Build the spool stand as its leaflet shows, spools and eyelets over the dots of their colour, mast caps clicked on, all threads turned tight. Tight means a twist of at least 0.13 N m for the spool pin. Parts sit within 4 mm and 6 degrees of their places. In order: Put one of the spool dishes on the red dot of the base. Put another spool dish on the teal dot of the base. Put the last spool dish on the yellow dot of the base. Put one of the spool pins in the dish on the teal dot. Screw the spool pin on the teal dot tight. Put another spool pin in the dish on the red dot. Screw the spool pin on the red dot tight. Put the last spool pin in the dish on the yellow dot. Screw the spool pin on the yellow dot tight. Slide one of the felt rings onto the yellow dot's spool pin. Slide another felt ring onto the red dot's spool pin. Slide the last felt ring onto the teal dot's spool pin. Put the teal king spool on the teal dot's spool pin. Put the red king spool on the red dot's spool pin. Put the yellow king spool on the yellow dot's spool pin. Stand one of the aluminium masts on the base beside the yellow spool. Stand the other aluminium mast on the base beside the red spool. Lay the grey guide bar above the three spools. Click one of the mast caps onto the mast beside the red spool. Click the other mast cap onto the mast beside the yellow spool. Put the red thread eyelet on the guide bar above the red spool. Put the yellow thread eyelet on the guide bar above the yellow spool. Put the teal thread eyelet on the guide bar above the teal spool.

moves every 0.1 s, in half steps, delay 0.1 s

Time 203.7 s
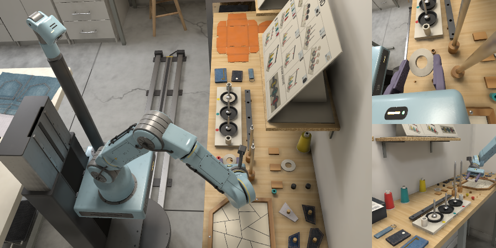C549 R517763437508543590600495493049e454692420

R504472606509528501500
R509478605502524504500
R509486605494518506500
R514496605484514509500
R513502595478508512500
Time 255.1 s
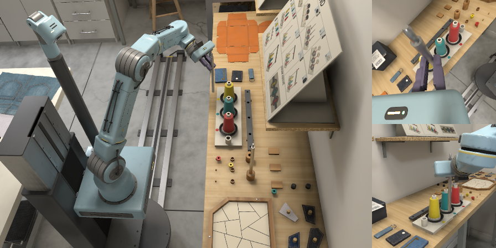C549 R505737529561548436428499431011e435692493

R566510552500506500500
R560510543498504499500
R541510525498502499500
R519512511
R506508502
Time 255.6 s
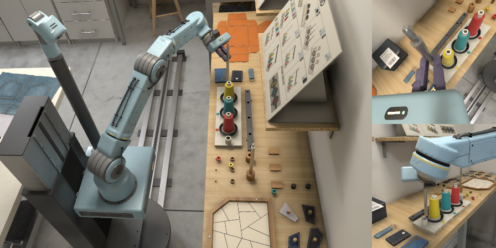C549 R520740543557547433425498434011e444712509

hold
hold
hold
R498506499
R498514499
R500516500
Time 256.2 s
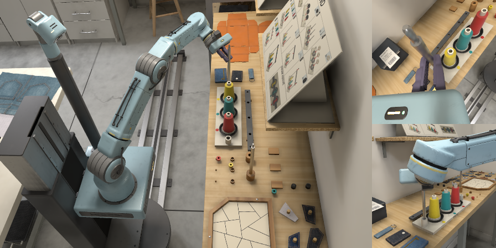C549 R521742543558547433425498434011e445713510

R500514500
hold
R500502500
hold
hold
R500510500
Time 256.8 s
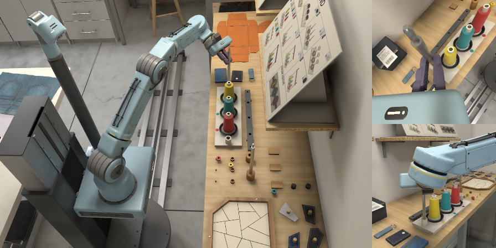C549 R521745543558547433425499434011e445713510

R500520500
R500524500
R500520500
R500516500e509504497
R500512500
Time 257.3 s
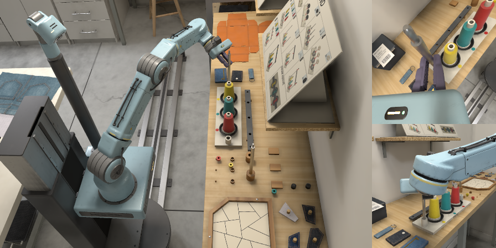C549 R521749543558547433425499434011e446714510

hold
R500504500
R500504500
hold
R500504500500500500510
R500504500500500500509
hold
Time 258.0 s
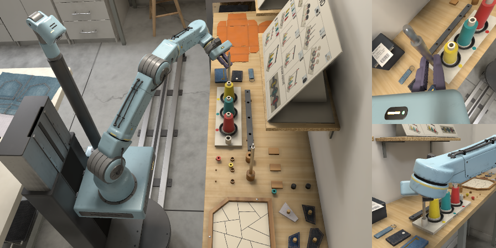C549 R521750543558547433425499434012e447714509

hold
R499498502
R491496506
R481496511
R472496524
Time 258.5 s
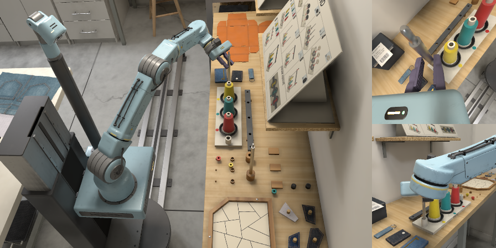C549 R520751543558547433425499434020e447714509

R467498531500500500504
R468498512502498501500
R472494477502496501500
R472494445500494500500
R467500430500492500500
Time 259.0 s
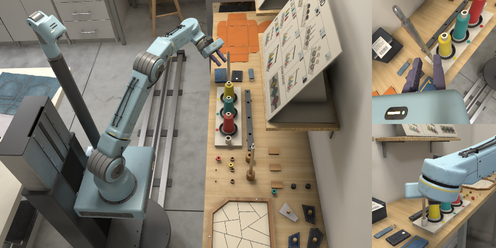C549 R512749545559548435426499433024e442710509

R476502414502498501500e495432422
R492504401502508501500e503450427
R506504394500514500500e506462434
R513502391500518500500
R521504394500522500500
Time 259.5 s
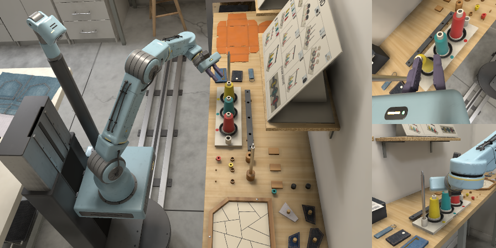C549 R508750521558548434425499434024e441693490

R525504394500524500500
R524504396500524500500
R524504396500524500500
R527506395500522500500
R526506392500522500500
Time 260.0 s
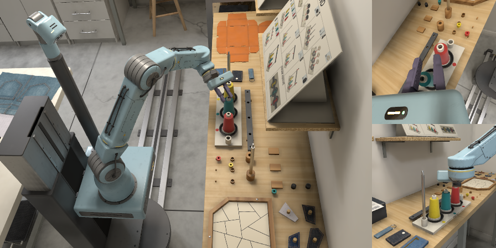C549 R514751492542548423412500452024e444689478

R525504394500520500500e518496455
R524506396500520500500e518498455
R523508395500518500500e518498459
R523508395498518499500e517498461
R521506396498516499500
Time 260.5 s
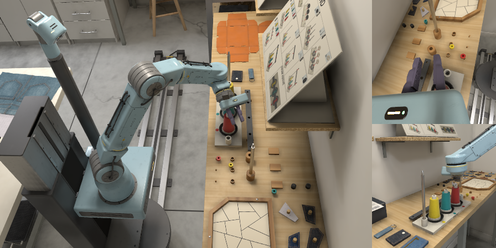C549 R521753463527548416405499469024e448688466

R520508402500514500500
R517506417500512500500
R513504444500508500500
R507502471500504500500
hold
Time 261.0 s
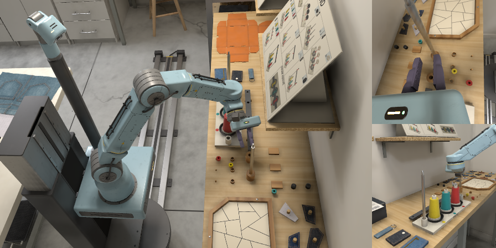C549 R526755439516548413402500482024e452688457

hold
hold
hold
hold
hold
R504500483498500499500
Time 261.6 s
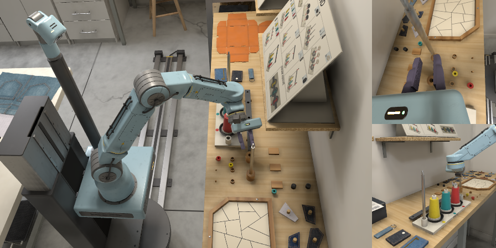C549 R526755438515548413402500482024e452688457

R508500467
R509500458497500501500
R510498461
R513500470
R512500479
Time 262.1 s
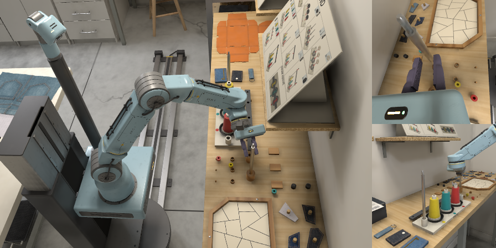C549 R528754429515546413402499482024e453688454

hold
hold
R502500501500500500476
hold
hold
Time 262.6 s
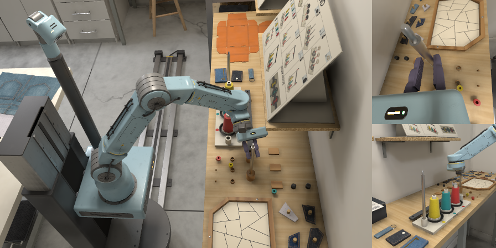C549 R529755427515546413402499482017e454689453

hold
hold
hold
R500498500
R500488500
R500476500
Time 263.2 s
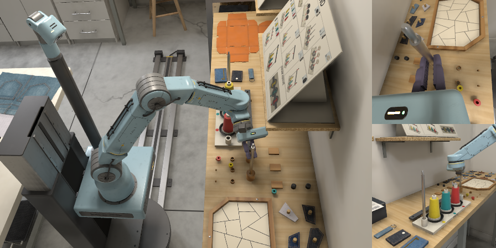C549 R530755427515546413402499482011e454689453

R498466499
R500462500
R499464502
R499472502
R500484500
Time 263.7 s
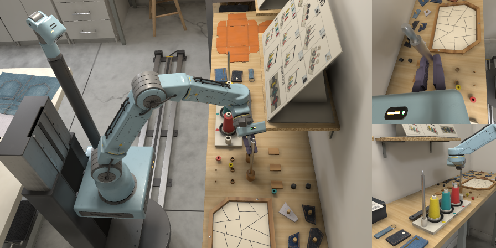C549 R529746427515546413402499482011e450687453

hold
R500500500
hold
R499498502
R496496514
R487492530
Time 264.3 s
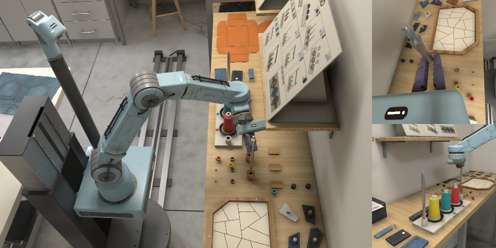C549 R529744427515546413402499482011e449686453

R477492557500498500500
R468492577500496500500e481492521
R462488593500496500500
R461484594502496501500
R461486597501496503500
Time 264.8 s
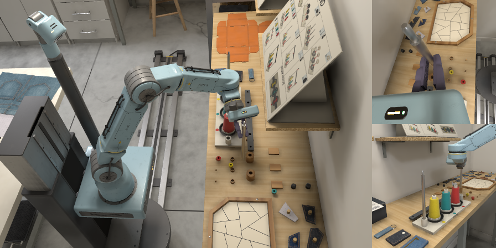C549 R523741444518546413402500480011e445684459

R463486591499496502500
R470492576
R477498557500498500500
R487506530
R496510509
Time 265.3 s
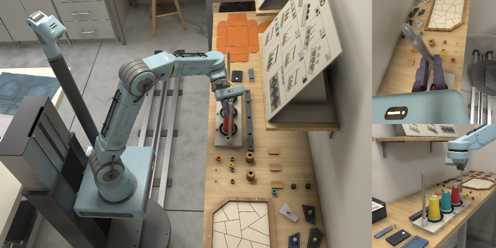C549 R514739466520546414403498476011e441684468

R500508500
R500504500
hold
hold
R500510500
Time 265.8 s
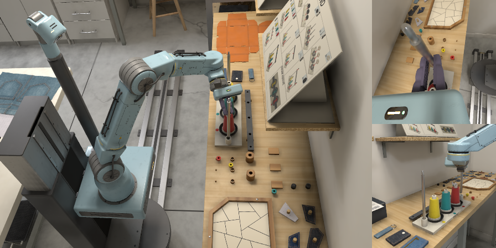C549 R513740468520546414403498476011e441684468

R497518501502500501500
R497520501
R500516500
hold
hold
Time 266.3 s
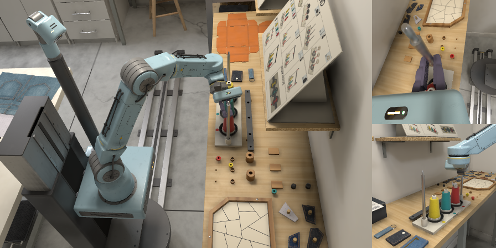C549 R513744467520547414403498476011e442685468

R499500502
R499500502
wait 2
R500510500
R499520502
R499524502
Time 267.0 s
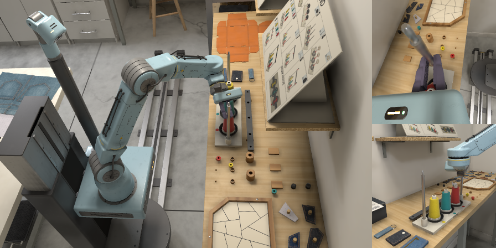C549 R513746467520547414403498476011e443685469

R499520502
R502516501
R502514501
hold
hold
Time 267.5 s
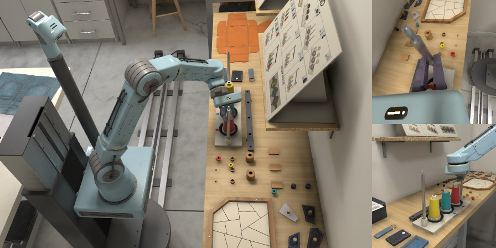C549 R513750468520546414403498476011e445687469

R500502500500500500510
R500502500500500500509
hold
hold
R499500502
R495498511
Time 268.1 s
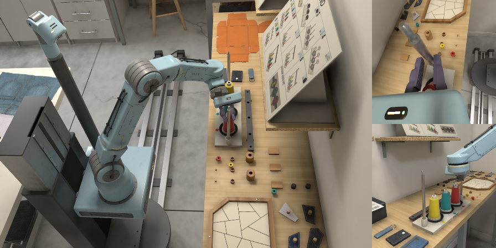C549 R513751468520546414403498476020e445687469

R488498521
R485498536
R489500545503498502511e503506514
R503496536514490504500
R518494517529482507500
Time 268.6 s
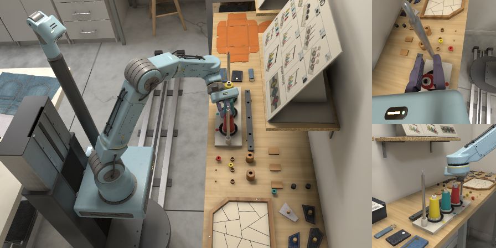C549 R510750475520547414403498476020e445687472

R540506515547470512500
R563520525560462514500
R575536536569468512500
R578550545573482513500
R566570552562512515500
